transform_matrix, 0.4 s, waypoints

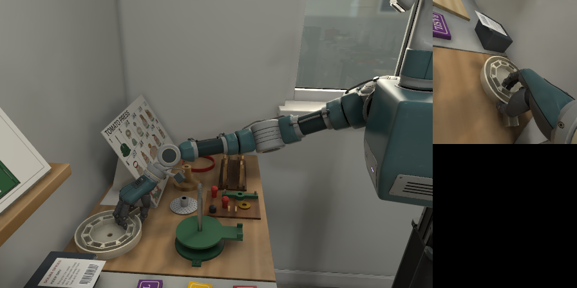R 705 44 21, 11 14 -98, 58 80 17, 36, tips 16 23 124, 24 74 126, 7 74 125, -10 40 66, -21 39 59. Base. Camera 292 682 609, 23 -88 -42, -97 -26 2
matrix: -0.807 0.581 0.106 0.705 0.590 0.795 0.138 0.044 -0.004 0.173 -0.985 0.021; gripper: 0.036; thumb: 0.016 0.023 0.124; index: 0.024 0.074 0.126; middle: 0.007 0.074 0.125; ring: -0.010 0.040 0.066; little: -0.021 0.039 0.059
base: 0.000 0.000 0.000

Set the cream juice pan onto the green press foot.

matrix: -0.786 0.604 0.130 0.697 0.618 0.771 0.155 0.045 -0.007 0.202 -0.979 0.054; gripper: 0.018; thumb: 0.020 0.067 0.104; index: 0.021 0.047 0.117; middle: 0.005 0.050 0.116; ring: -0.010 0.040 0.061; little: -0.020 0.040 0.054
